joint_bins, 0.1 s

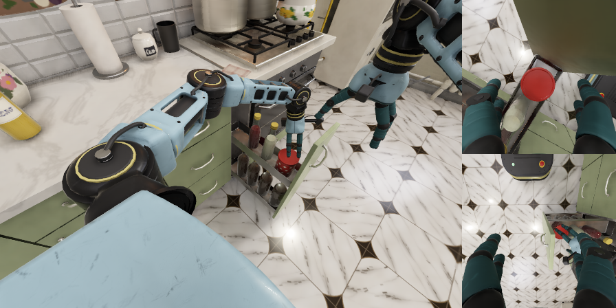R joints 109 -20 -88 29 -78 103 141, 516 95 953, 0 0 -100, 0 100 0, 112, tips 19 -66 131, 19 66 131, -19 66 131, -19 -66 131. L joints 84 36 -100 60 -78 63 -129, 619 230 701, 13 -23 -97, -87 -50 0, 112, tips 19 66 131, 19 -66 131, -19 -66 131, -19 66 131. Torso joints 532. Camera 105 57 1226, 42 46 -79, 74 -68 0

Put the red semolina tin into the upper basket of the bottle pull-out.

done
